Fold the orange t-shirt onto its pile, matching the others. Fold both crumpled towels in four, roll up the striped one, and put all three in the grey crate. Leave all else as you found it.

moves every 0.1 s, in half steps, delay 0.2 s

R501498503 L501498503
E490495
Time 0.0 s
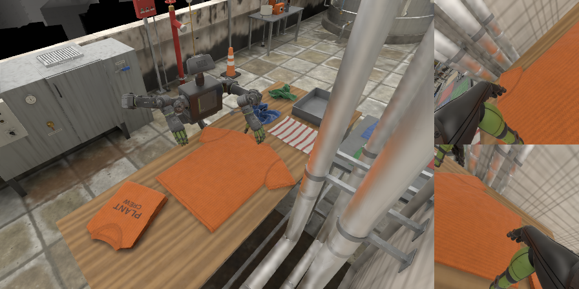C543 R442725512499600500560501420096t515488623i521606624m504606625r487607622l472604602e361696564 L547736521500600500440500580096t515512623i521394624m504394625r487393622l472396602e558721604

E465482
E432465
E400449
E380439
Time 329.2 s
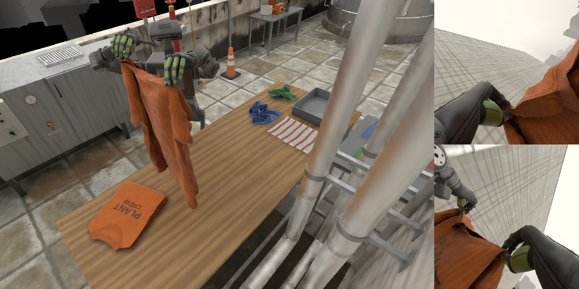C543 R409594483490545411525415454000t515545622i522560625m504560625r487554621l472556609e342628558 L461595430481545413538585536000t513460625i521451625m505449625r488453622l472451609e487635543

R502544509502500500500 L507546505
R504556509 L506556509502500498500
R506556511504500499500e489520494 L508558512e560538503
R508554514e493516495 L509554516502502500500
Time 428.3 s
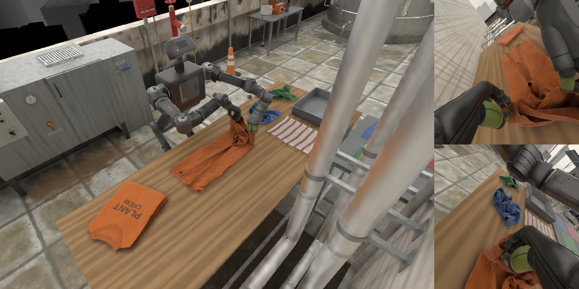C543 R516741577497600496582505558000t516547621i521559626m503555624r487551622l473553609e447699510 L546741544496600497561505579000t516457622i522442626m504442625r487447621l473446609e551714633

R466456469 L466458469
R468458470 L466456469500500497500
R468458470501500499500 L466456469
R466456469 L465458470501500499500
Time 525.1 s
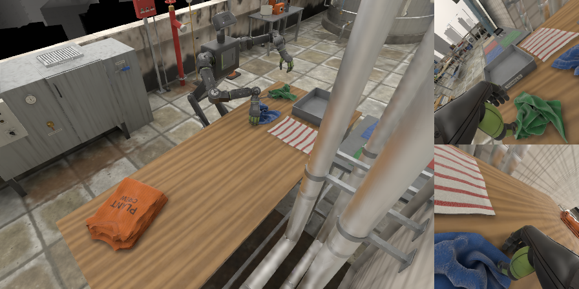C543 R563772603500600500494500400024t515527624i521565625m504567625r487564621l472566609e488723618 L628721704500600500432500573050t515486624i521421625m504421625r488421622l473419610e616689797

Rt502521492i500489496m500494498l501498500
Rt503524490i500487495m500492497r500499500l500498500
Rt502519492i500489496r500498500l500498500
R497502500t502514494m500496499
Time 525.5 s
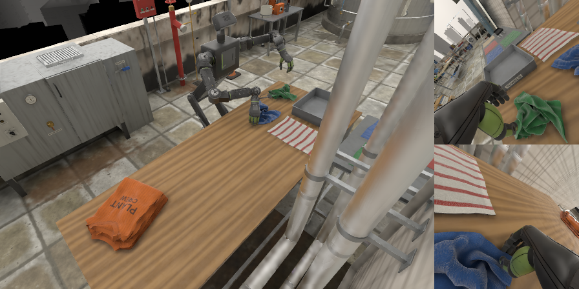C543 R563772603500600500494500400007t516539621i521558624m504564624r488560621l473563609e488723618 L628721704500600500432500573050t515486624i521421625m504421625r488421622l473419610e616689797

Rt502509496i499490497m500497500r500498500l500498500
Rt502510496i499489496m500497500r500497500l500497500
Ri499488496m500496500l500497500
Rt503511495i499487495r500497500l500497500
Rt503512495m500496499r500497500l500497500
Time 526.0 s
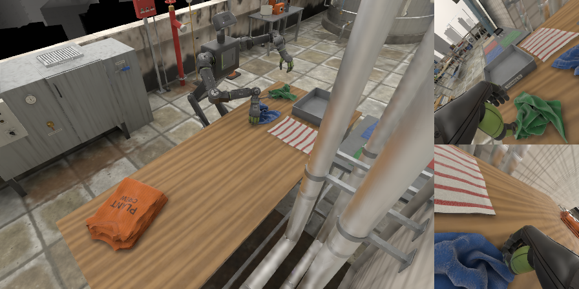C543 R563772603500600500494500400000t515550618i521556624m504556622r488557621l472559609e488723618 L628721704500600500432500573050t515486624i521421625m504421625r488421622l473419610e616689797

Ri498486495
Rt503513494r500498500
Ri499485495m501496499r500498500l500498500
Rt504514493i500484494
Rm500496499
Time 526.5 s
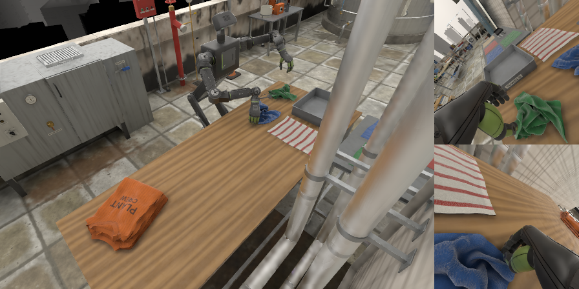C543 R563772603500600500494500400000t514550619i520555625m504554623r488553621l472555609e489723618 L628721704500600500432500573050t515486624i521421625m504421625r488421622l473419610e616689797

Rt503515492m500495498r500499500l501498500
Rr500498500
Ri497485493l500499500
hold
Rt504516492
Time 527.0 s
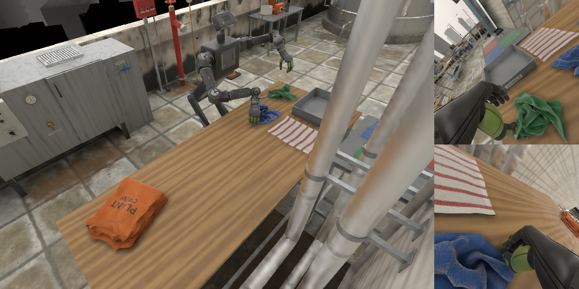C543 R563772603500600500494500400000t515550619i522554625m504553623r488550621l473552609e488723618 L628721704500600500432500573050t515486624i521421625m504421625r488421622l473419610e616689797

hold
Rt504516492
R497500500
R497494500
R497488500
R499482501
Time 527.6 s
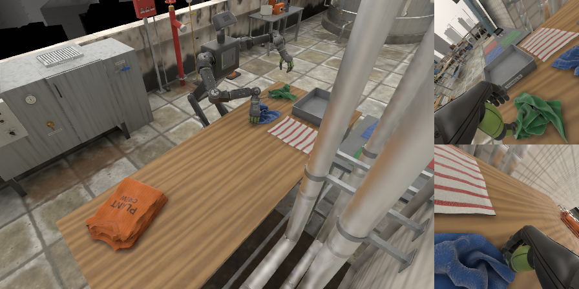C543 R563772603500600500494500400000t514550619i520555625m504553623r488550621l472552609e489723618 L628721704500600500432500573050t515486624i521421625m504421625r488421622l473419610e616689797

R499476501
R500474503t501492505i501496500m500498502r500497500l500496500
R500474503
R500474503t501495504i500494500m500497501
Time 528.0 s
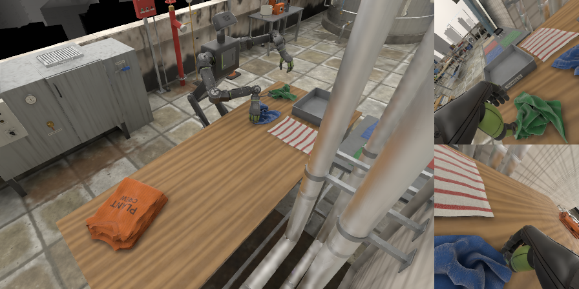C543 R563768604500600500494500400000t514549620i521555626m504553624r487549621l472552610e489722617 L628721704500600500432500573050t515486624i521421625m504421625r488421622l473419610e616689797

R499474501t501503499i499492498m500498499r500503500l501503500
R500478500t501503499i499493498m500498499
R499486501t501501500i500495498
Rt501501500
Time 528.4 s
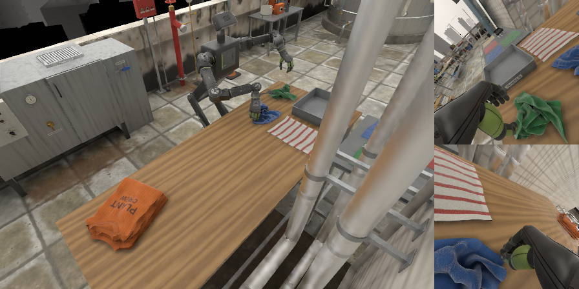C543 R564763604500600500494500400000t515546623i521554627m504551626r488549621l473550609e489720617 L628721704500600500432500573050t515486624i521421625m504421625r488421622l473419610e616689797

hold
Rt500501499
hold
R497498500
R497492500t500499500i499497499m500500499r500501500l500501500
R497486500t500497500i500499499m500501499r500502500l500503500
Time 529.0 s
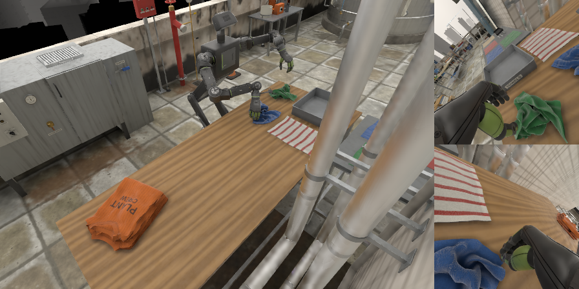C543 R564762604500600500494500400000t515545623i522553626m504551625r487551621l473552610e490720617 L628721704500600500432500573050t515486624i521421625m504421625r488421622l473419610e616689797

R499478501t500486501i500506499m500511500r500507499l500511500
R500474503t500489501i500507500m500506500r500507500l499506500
R500476503t500485501i500514501m500512501r500509500l500509500
R501484504t500494500i500507500m500506500r500507501l500505500
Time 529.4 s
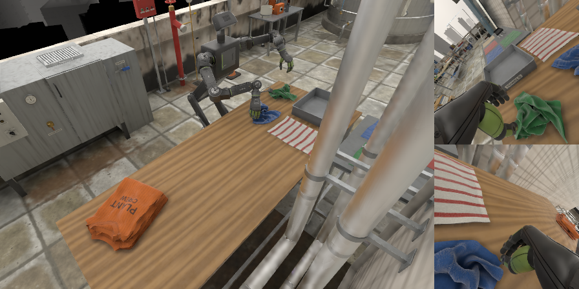C543 R564758604500600500494500400008t514535624i522558625m504558625r487557621l472560610e490718616 L628721704500600500432500573050t515486624i521421625m504421625r488421622l473419610e616689797

R500492508t500488500i500512500m500513500r500509500l500513500
R498496516t501498500i499503499m500504500r500504500l500504500
R497500517t501492500i499508499m500509500r500510500l500510499
R496502516i500505500r500510500
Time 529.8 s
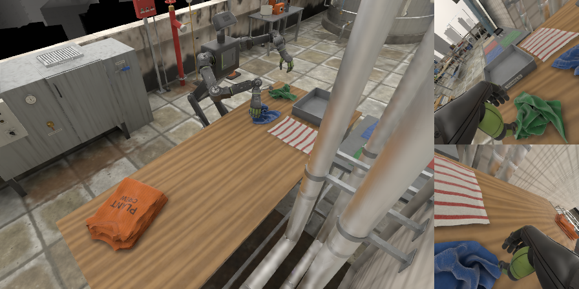C543 R564756606500600500494500400029t514525624i522569626m504569625r487566621l472570610e491718616 L628721704500600500432500573050t515486624i521421625m504421625r488421622l473419610e616689797

R496502510
Rr500503500
hold
R497498500
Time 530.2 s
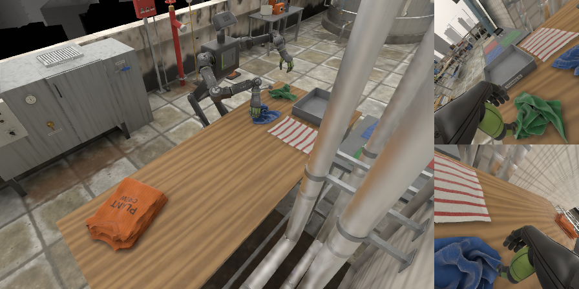C543 R564757609500600500494500400041t515519624i521575626m504575625r487576621l472577609e492719617 L628721704500600500432500573050t515486624i521421625m504421625r488421622l473419610e616689797

hold
R497502500
R497510500
R497520500
R497528500
R497530500
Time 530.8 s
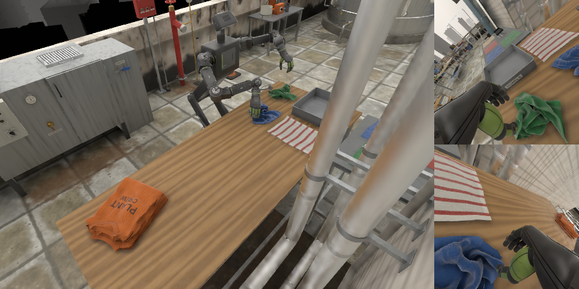C543 R564759609500600500494500400041t515519624i521575626m504575625r487576621l472577609e491719617 L628721704500600500432500573050t515486624i521421625m504421625r488421622l473419610e616689797

R497532500
R499526501
R499518501
R497510500
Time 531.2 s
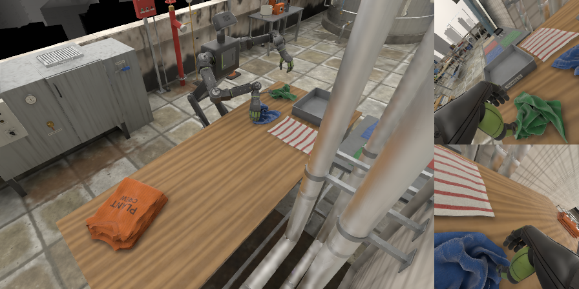C543 R564766609500600500494500400041t515519624i521575626m504575625r487576621l472577609e491722618 L628721704500600500432500573050t515486624i521421625m504421625r488421622l473419610e616689797

hold
hold
Rt500502500i500497500m500498500r500498500l500497500
Rt500504500m500499500r500493500l500494500
Rt500501500m500499500r500497500l500498500
